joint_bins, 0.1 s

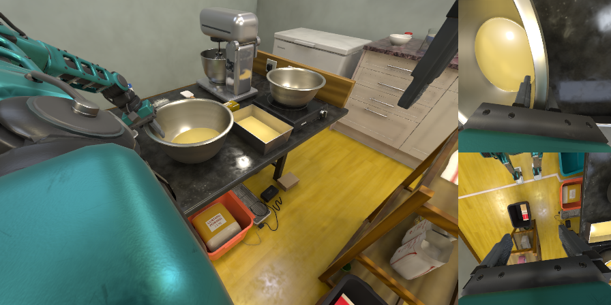R joints 128 8 -89 87 -53 97 -98, 345 41 460, 0 0 -100, 0 100 0, 94. L joints 50 109 -94 77 144 -49 9, 227 655 119, 33 -18 -93, -86 34 -38, 19. Torso joints 265. Camera 92 67 545, 45 58 -68, 79 -62 0

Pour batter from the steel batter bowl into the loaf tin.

128 128 128 128 128 128 128 255 131 125 123 126 130 130 126 1 128
